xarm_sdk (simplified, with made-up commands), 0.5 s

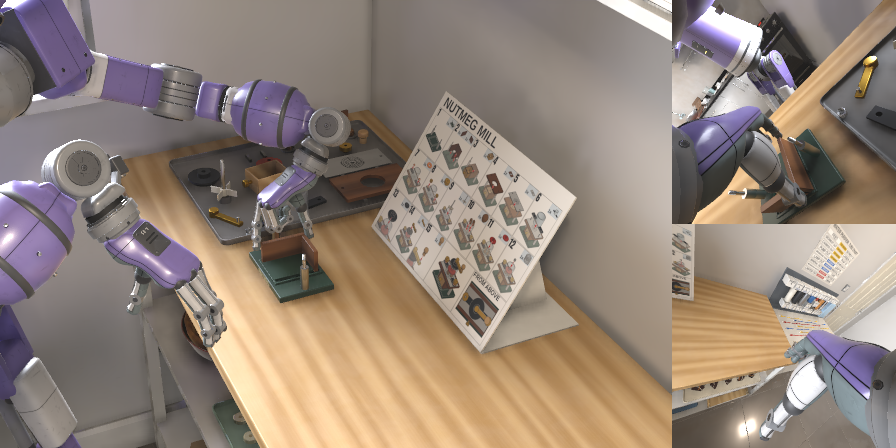R 457 -154 312, 0 0 -100, 100 0 0, 96, tips 15 -12 123, 21 106 124, 4 106 125, -13 107 122. L 349 413 57, 13 -15 -98, 72 69 0, 61, tips 15 5 125, 14 -98 126, 6 -45 63, -11 -43 56. Base. Camera 1023 -1071 1120, -30 79 -54, 93 36 0
right.set_servo_cartesian([457.2, -154.5, 312.0, -180.0, 0.0, 90.0])
right.set_gripper_position(850)
right.move_thumb(14.9, -12.0, 123.1)
right.move_index(21.1, 105.6, 124.2)
right.move_middle(4.0, 106.3, 125.3)
right.move_ring(-12.5, 106.7, 121.6)
left.set_servo_cartesian([349.5, 413.5, 56.6, -179.7, 11.4, 133.9])
left.set_gripper_position(538)
left.move_thumb(15.3, 4.6, 124.7)
left.move_index(14.4, -97.6, 125.6)
left.move_middle(6.2, -44.7, 63.1)
left.move_ring(-10.8, -42.9, 55.8)
base.move(0.0, 0.0, 0.0)

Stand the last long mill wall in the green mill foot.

left.set_servo_cartesian([349.7, 413.5, 114.2, -179.7, 11.5, 133.9])
left.set_gripper_position(563)
left.move_thumb(15.3, 6.6, 124.7)
left.move_index(14.7, -100.5, 125.6)
left.move_middle(6.2, -43.8, 73.7)
left.move_ring(-9.9, -40.1, 65.6)
